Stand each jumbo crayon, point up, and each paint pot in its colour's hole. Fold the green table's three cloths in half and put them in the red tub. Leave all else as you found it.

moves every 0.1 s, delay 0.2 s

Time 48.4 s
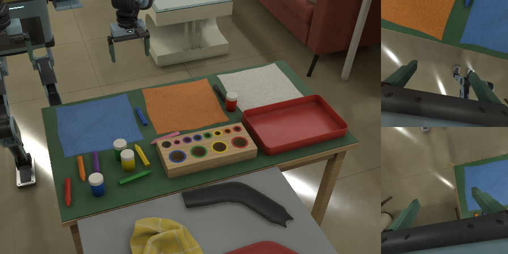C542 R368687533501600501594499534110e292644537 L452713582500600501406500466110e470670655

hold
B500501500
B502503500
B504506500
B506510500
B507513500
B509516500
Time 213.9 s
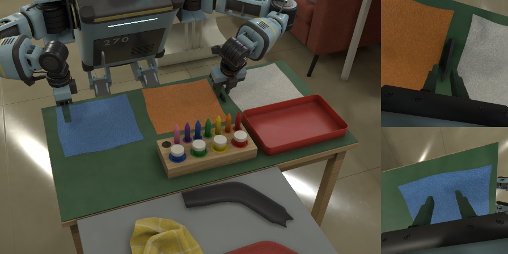C542 R406726518500600500468500595046e330678529 L533735561489595529594500533026e585682606

L502504500
L502506501
L502506501
L501505500
L500505499
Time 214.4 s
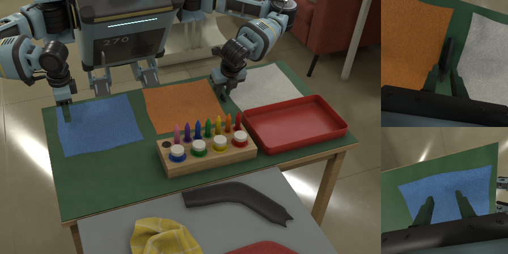C542 R406726518500600500468500595046e330678529 L533737561490595529594500533026e585683606

L499505500
hold
L500501500
hold
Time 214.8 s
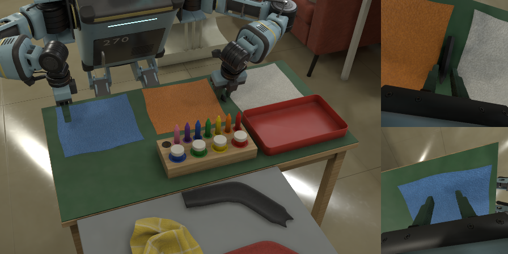C542 R406726518500600500468500595046e330678529 L533739561490595529594500533026e585684606

hold
L500500500500500500495
hold
L500500500500500500495
L500500500500500500495
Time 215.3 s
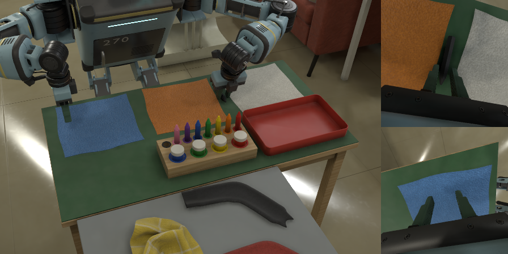C542 R406726518500600500468500595046e330678529 L533739561490595529594500533021e585684606

hold
L500500500500500500495
hold
L500500500500500500495
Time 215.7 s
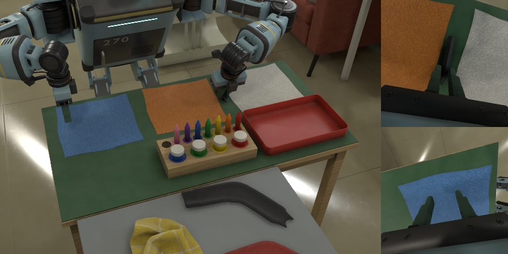C542 R406726518500600500468500595046e330678529 L533739561490595529594500533016e585684606

L500500500500500500504
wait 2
L500488501
L499474501
L497463499498500499500
L494459496496500498500
L489468489491500497500e498482493
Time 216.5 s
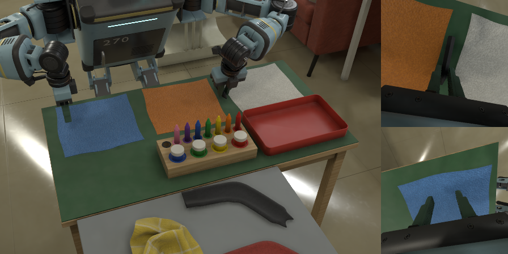C542 R406726518500600500468500595046e330678529 L533734561490595529594500533015e585682606

L485480481486500496500
L483489477484500495500
L482494476484501494500
L482496476483501494500
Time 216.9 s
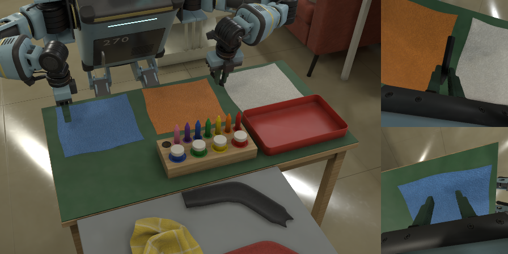C542 R406726518500600500468500595046e330678529 L529720556495599516594500533015e584675603

L483496476483500495500
L483495477483500495500
L483494477483500494500
L483494476483500494500
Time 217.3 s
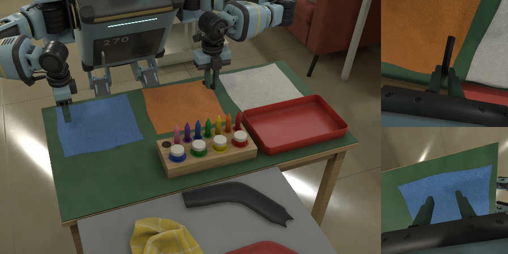C542 R406726518500600500468500595046e330678529 L521718546503600491595500532015e581674596

L483494477483500495500e488494482
L482494477484501495500
R500499500 L482494477484501494500
L482493477483500494500
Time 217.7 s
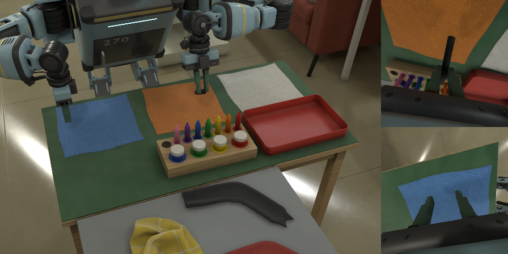C542 R406726518500600500468500595046e330678529 L514715535512593466595500532015e576672588

L483493477483500495500
L483493477483501495500
L482493478483501494500
L482493478483500494500
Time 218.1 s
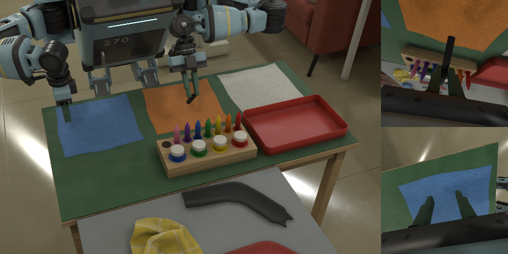C542 R406725518500600500468500595046e330678529 L506712525519580444595500532015e569671579

L482492478483500495500
L482492478483500495500
L482492478483500494500
L481491477483501494500
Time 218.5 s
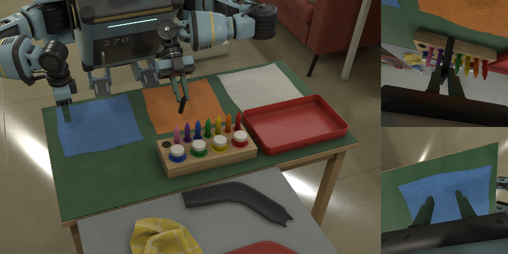C542 R406725518500600500468500595046e330678529 L498709515524562425595500531015e560671570

L482491473484501494500
L485492465487500496500
L488496460491500498500
L493508468e485503492
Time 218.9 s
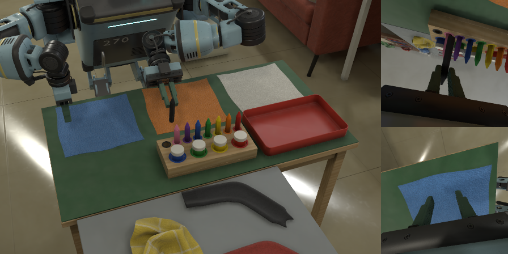C542 R406725518500600500468500595046e330678529 L490705505528539412595499530015e550671562

L498518480499501499500e493507496
L500520490
L500518497
L500510500
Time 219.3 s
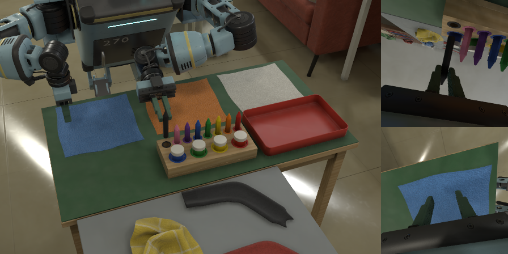C542 R406725518500600500468500595046e330678529 L487708491529530409595499530015e543673559

hold
hold
hold
L500500500
L501501500
